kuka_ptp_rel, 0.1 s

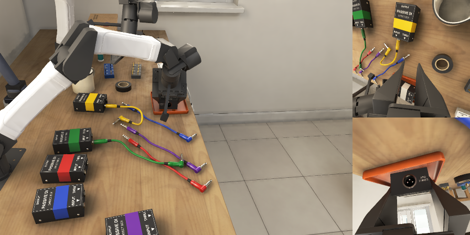R joints 30 52 54 50 54 -54, 497 39 29, -3 67 -74, -100 -3 1, 65. L joints 20 8 97 71 63 19, 296 120 140, -9 -45 -89, 2 89 -45, 27. Camera 481 -829 548, 5 83 -56, 100 -2 5

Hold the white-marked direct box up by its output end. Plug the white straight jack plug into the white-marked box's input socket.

R: PTP_REL {A1 0.00, A2 0.00, A3 -0.39, A4 0.00, A5 0.00, A6 -0.08}
R: GRIP(74.8)
